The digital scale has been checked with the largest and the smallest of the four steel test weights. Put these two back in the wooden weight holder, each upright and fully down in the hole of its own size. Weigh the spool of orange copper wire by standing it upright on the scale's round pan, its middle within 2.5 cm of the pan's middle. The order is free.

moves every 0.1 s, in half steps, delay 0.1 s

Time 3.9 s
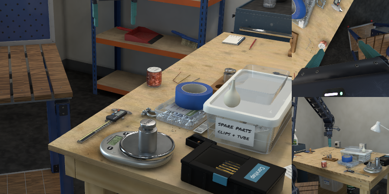C524 R474606632500600500404500472110e366489658

hold
R503502492
R505504479
R511510454
R519514423500502500494
R526522393500504500500
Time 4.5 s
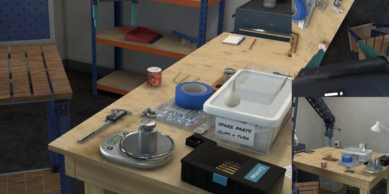C524 R475607628500600500404500473104e369489656

R531526369500508500494
R535530354500510500500
R538530350500512500492
R538532347500512500500
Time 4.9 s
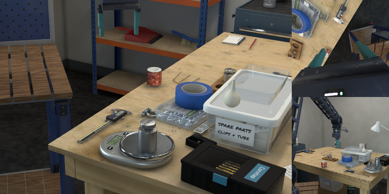C524 R480611610500600500403500476090e379493649

R538532347498512499492
R538532347498512499500
R538532347498512499493
R538532347500512500500
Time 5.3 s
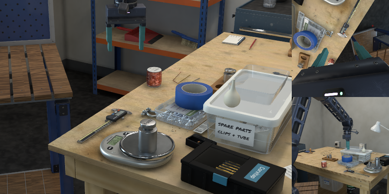C524 R486616587500600500402500482075e390499639

R536532346500512500495
R538532347500512500500
R538532347498512499496e571566423
R538532347498512499500
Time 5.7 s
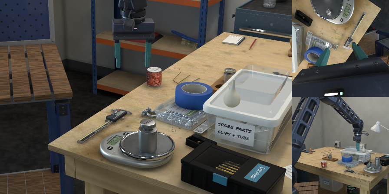C524 R492620564500600501401500488066e401508627

R538532347498510499500
R537534348
R536536353
R531540369
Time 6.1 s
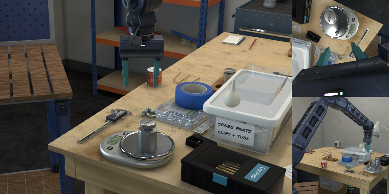C524 R498625542500600500400500493066e411519614

R527546391
R519546423
R513542455
R504532478
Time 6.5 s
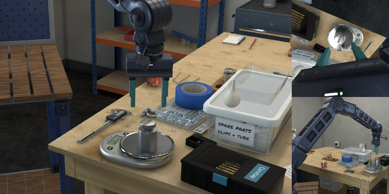C524 R502632526500600500400500494066e417530605

hold
hold
hold
hold
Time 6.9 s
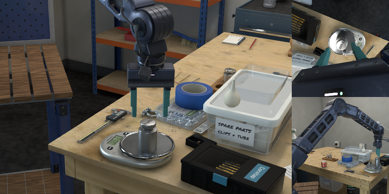C524 R503635524500600500400500494066e417531604

R500502500
R499512502
R496528505
R495548506500502500500
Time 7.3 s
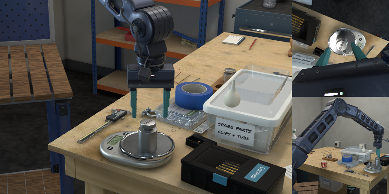C524 R503636524500600500400500494066e418531604

R494566508
R495578506
R498580503
R499568502
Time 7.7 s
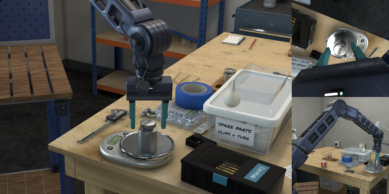C524 R502647525500600500400500494066e420534602

R500552500
R500534500
R500518500
hold
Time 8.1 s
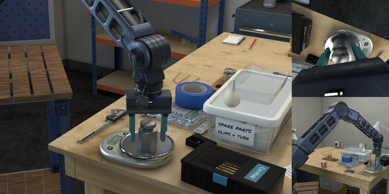C524 R502653525500600500400500494066e421536601

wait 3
R500498500500500500460
R500498500500500500460
R500498500500500500460
R500500500
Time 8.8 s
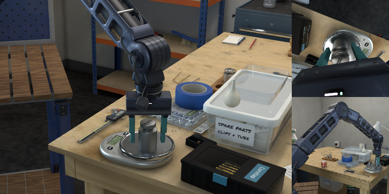C524 R502654525500600500400500494058e421536601

R500500500500500500460
R500500500500500500490
R500494500500500500490
R500480500500500500490
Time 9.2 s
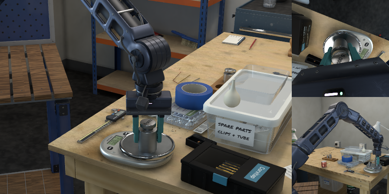C524 R502654525500600500400500494047e421536601

R500458503
R501426508
R503406527
R504402555
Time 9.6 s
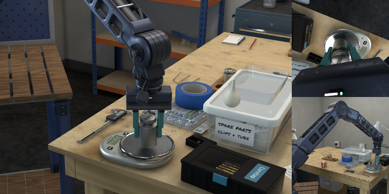C524 R502647526500600500400500494047e419533603

R506422586
R508444608500502500500
R510468621500504500500
R511482627500506500500
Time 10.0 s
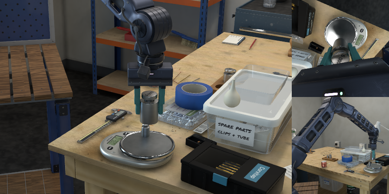C524 R503637540500600500400500495047e416524612

R509488630500506500500
R510490631500506500500
R510492631500506500500
R510492631500508500500
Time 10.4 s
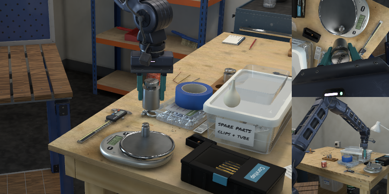C524 R504637559500600500400500498047e414518623

R510494631
R508492632502508501500
R509494633502506501500
R509492633500508500500
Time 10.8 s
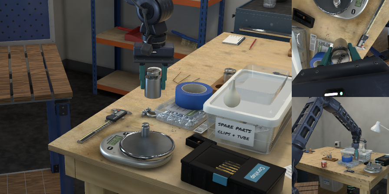C524 R505637579500600500400500502047e413513633

R513494631500506500500
R517492629500508500500
R527494626
R541494624500508500500
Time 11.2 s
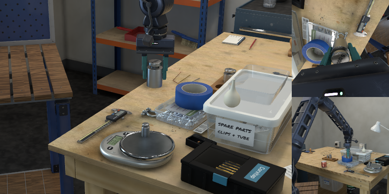C524 R507637598500600500400500506047e411510642

R554494619500506500500
R567492611500508500500
R580492601e545524547
R592494592500506500500
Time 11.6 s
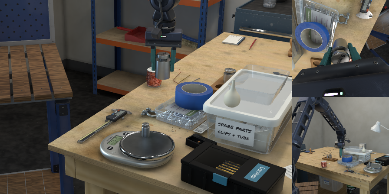C524 R516637615500600500400500510047e415511649

R602494584500506500500
R609494575500508500500
R613494565
R615494559501506498500
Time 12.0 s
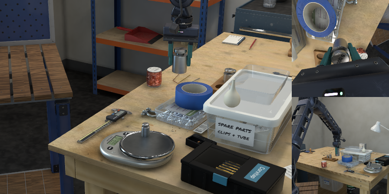C524 R531637627499600500401499513047e425518655

R619494555501506498500
R620494553
R621496551
R620498553
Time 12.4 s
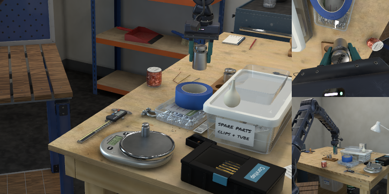C524 R549637636499600500401499516047e436529658

R611508549
R594522541
R569532531
R540534520
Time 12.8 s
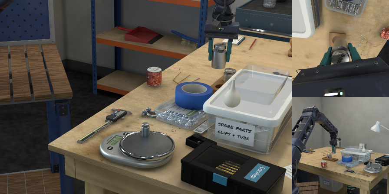C524 R564640643500600500401500516047e447542660

R520526510
hold
R502504501
hold
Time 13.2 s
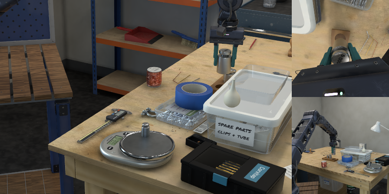C524 R567644644500600500401500516047e449545660

R500496500
R500496500
hold
hold
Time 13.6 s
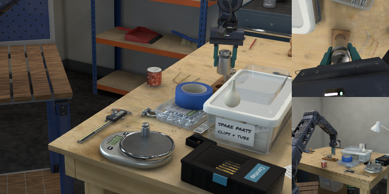C524 R567644644500600500401500516047e449545660

hold
R498504499
R500518497
R500536497
R500548497
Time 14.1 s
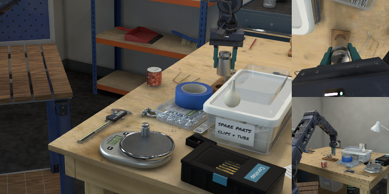C524 R567647643500600500401500516047e450546660

R501550498
R500550500
R500544500
R500536500
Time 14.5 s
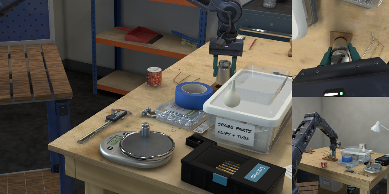C524 R567656643500600500401500516047e452550660

R498528499
R498522499
R498516499
hold
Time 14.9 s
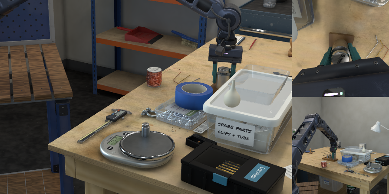C524 R567661643500600500401500516047e453552659

hold
R500496500
hold
hold
R500502500500500500510
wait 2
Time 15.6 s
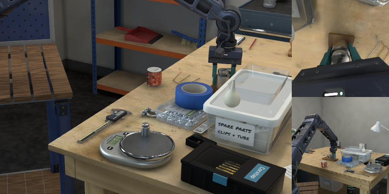C524 R567661643500600500401500516048e453552659

hold
R499496502
R499482502
R499460502
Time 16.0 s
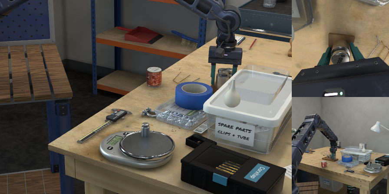C524 R567661643500600500401500516057e453552659

R498430499
R493408490
R483394475
R467400451
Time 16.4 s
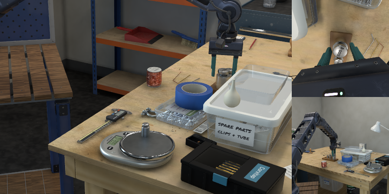C524 R566649642500600500401500516057e450547659

R450416426499502502500
R434440404500504500497
R423462389
R416480381500504500500
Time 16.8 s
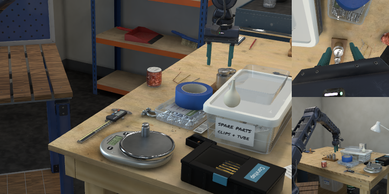C524 R558638630500600500401500517057e443537654

R414490377
R413496375499504502496
R412498373
R412498373500504500497
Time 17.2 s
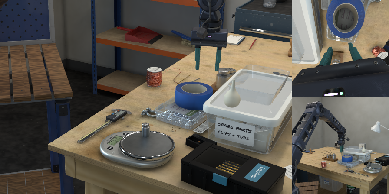C524 R546637611500600500402500519050e435530646

R412500373500504500500
R412498373500506500497
R412500373
R412498373500504500500
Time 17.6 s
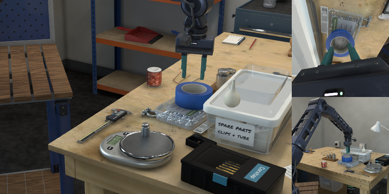C524 R533637592500600500402500521044e429525638

R412500373500504500500
R412500373500504500496
R412498373500504500500
R412498373499504502500
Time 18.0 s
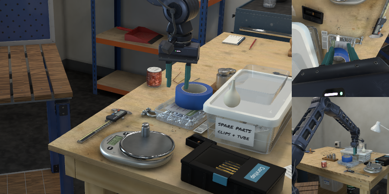C524 R520637573500600500403500523040e423522630

R412500373
R414506377
R417512383500502500500
R428524398
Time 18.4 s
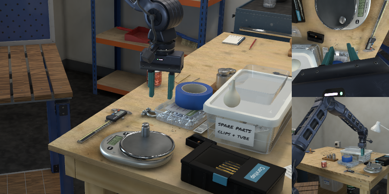C524 R507638554500600500403500524040e418522622

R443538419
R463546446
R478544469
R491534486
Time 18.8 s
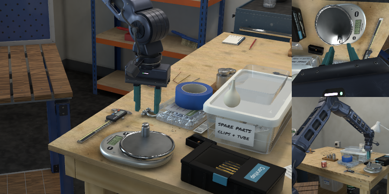C524 R500644544500600500403500524040e417524615

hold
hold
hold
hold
